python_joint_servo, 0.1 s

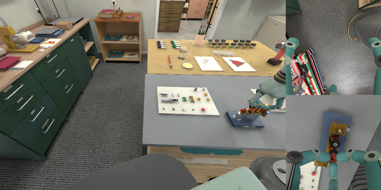R joints 60 101 -65 92 128 -103 -117, 284 -646 128, 0 0 -100, -78 62 0, 14, tips 0 -15 133, 13 7 132, -12 7 133. L joints 3 135 5 100 -79 109 -115, 336 442 398, 0 0 -100, 0 -100 0, 142, tips 0 82 147, 71 -41 147, -71 -41 147. Torso joints 408. Base. Head -18 45. Camera 100 -26 566, 67 -22 -71, -31 -95 0
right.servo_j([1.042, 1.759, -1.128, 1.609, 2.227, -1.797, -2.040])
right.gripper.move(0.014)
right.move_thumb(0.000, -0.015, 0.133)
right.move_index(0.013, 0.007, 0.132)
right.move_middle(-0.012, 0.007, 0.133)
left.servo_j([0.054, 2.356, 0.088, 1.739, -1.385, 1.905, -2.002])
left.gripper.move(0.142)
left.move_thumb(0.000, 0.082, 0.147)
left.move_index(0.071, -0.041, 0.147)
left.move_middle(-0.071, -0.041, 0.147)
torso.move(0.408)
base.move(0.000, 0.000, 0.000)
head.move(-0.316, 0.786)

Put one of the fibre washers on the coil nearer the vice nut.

right.servo_j([1.038, 1.759, -1.150, 1.610, 2.211, -1.761, -2.058])
right.gripper.move(0.000)
right.move_thumb(0.000, -0.012, 0.130)
right.move_index(0.008, 0.004, 0.129)
right.move_middle(-0.008, 0.005, 0.130)
head.move(-0.314, 0.786)
